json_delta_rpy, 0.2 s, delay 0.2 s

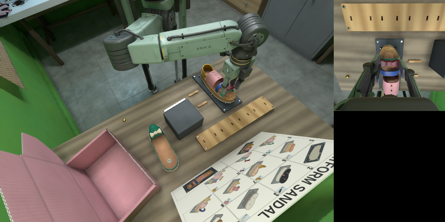R 611 182 892, 0 0 -100, 27 -96 0, 45. Base. Camera 945 -101 1441, -48 2 -88, 24 96 -11

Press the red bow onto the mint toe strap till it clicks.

{"arm": {"position": {"x": 0.5, "y": -0.2, "z": -4.7}, "grip": 0.28}}
